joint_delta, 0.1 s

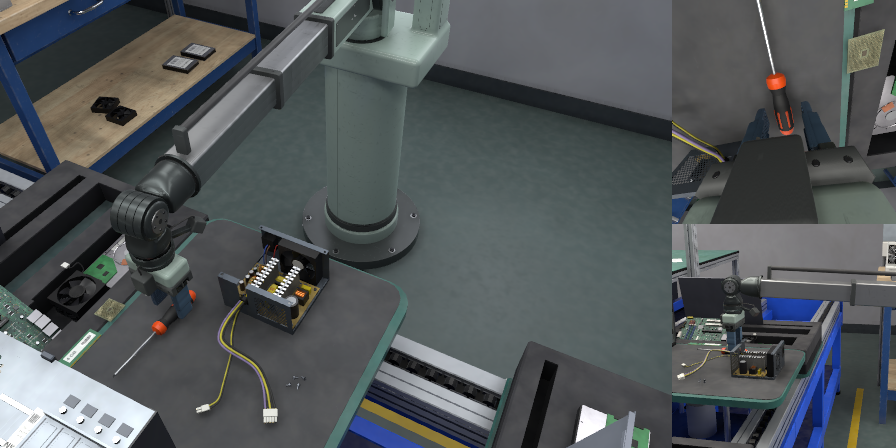R joints -6 93 242 288 0 -93 9, 1072 110 59, 0 0 -100, -5 -100 0, 48. Camera 1458 640 855, -62 -32 -72, -46 89 -1

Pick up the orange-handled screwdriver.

R500497499499500503505500
